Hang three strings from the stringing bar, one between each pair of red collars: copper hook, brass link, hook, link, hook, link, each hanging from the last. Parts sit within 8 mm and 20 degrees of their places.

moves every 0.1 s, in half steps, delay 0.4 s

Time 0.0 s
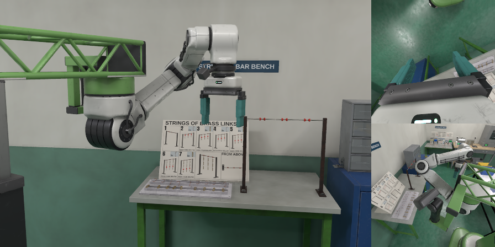C508 R526538509500600500414500550094e495503586

hold
R500494500
R500480500e500482500
R500464500e500464500
R500452498e500452500
R500448500e500452498
R500452500e500454498
R500460500e500460500
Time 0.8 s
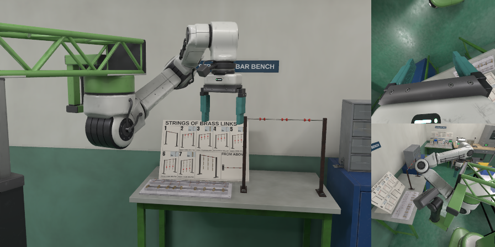C508 R526535509500600500414500550094e495501585

R500476500e501470504
hold
hold
hold
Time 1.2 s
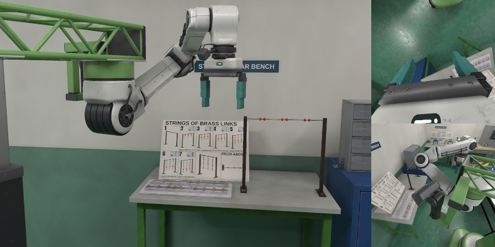C508 R526525509500600500414500550094e495491585

hold
hold
B500500499
B503495491
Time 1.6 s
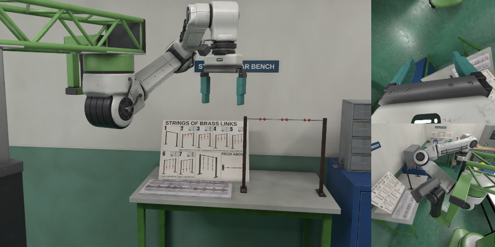C508 R526523509500600500414500550094e495488586

B507486475
B511478459
R500498498 B515472448
B516469442
B515470443
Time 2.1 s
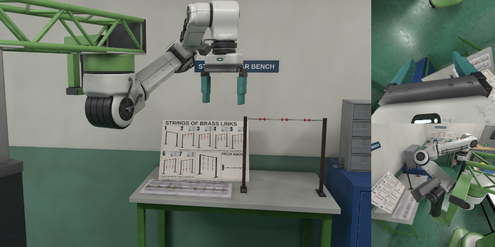C508 R527523508500600500414500551094e498487584

B513474452
B509482467
B505492484
R496498501
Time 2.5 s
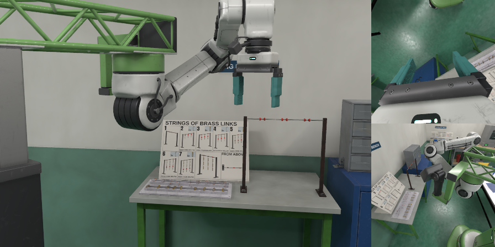C508 R549523488500600500423500564094e531487568

hold
hold
hold
hold
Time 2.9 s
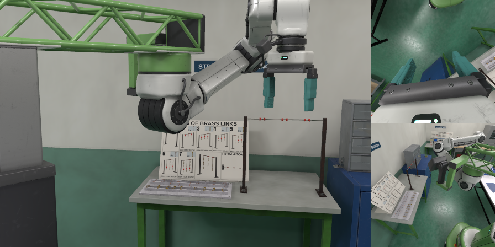C508 R561523472500600500430500571094e551487554

B500500500
R498500498
R497500496498500502500
R495498493495500505500
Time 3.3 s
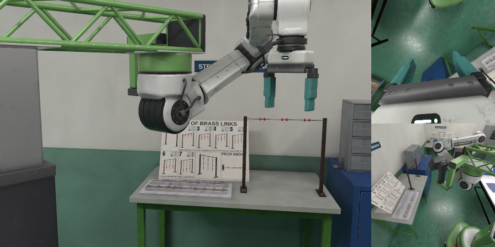C508 R561523472500600500430500571094e552487554

R494500489493500507500
R491500485493502509500
R489498484491502510500e513518496
R487498482490500512500e516524497
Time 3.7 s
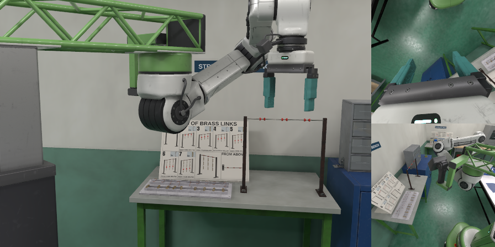C508 R561523472499600499430500571094e552487554

R485498480488500514500
R484496476487502516500
R481494473485502519500e519530493
R479492471484502523500e523538492
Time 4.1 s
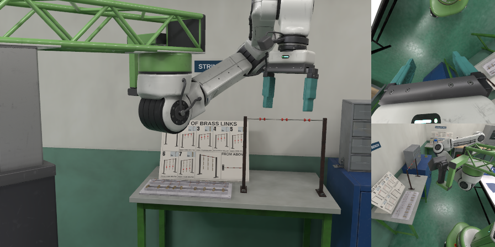C508 R559522469492599493431500572094e554490553

R477488471482502525500e523538490
R475484470482502525500e523540490
R474482468480504528500
R472480468479504532500
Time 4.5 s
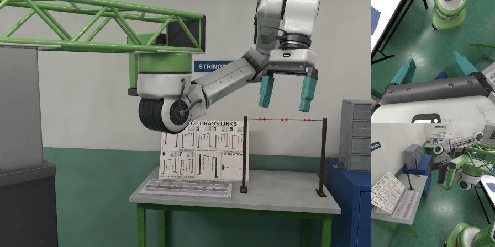C508 R555522463480597484431498573094e557495552

R472474468479504534500e524548484
R470470468480504536500e527554477
R473464470478504540500e525558478
R473460474479506542500e524560474
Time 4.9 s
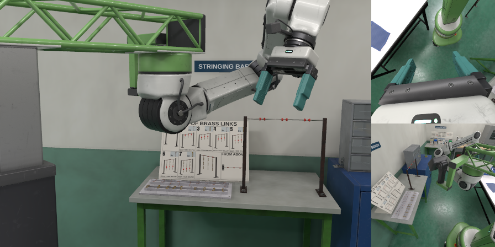C508 R550518457461587472434495575094e562504550

R476454476479508544500e523562470
R480450479478508548500e523568468
R485444482478508550500e519570466
R492440487478508552500e516570461
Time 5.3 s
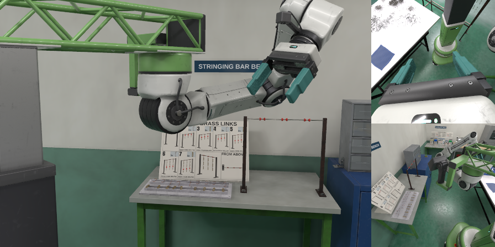C508 R544512451438568461438489578094e567514546

R501438492481510556500e512572464
R510438496482512560500e509574458
R520438501482514562500e506578452
R533438505482516564500e502580449
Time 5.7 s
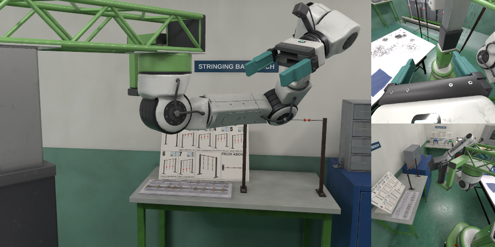C508 R540501447417536457448481584094e571528539

R546442509483518566500e497582446
R559448511484520565500e492584442
R571456515485522567500
R580466519481526570500
